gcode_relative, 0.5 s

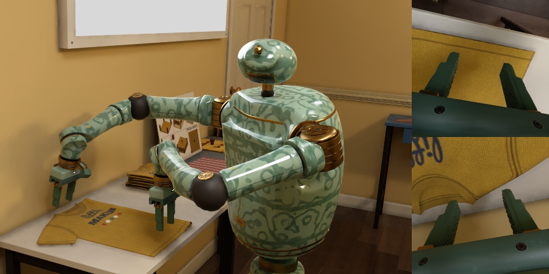R 601 -377 72, 14 -16 -98, 79 62 1, 55. L 366 -83 69, -1 3 -100, 80 61 1, 55. Base. Camera 958 1232 685, -46 -85 -23, -88 47 4

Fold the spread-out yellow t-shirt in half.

T1 G91 G1 X10.8 Y9.9 Z-34.3
T2 G91 G1 X10.2 Y9.6 Z-33.7
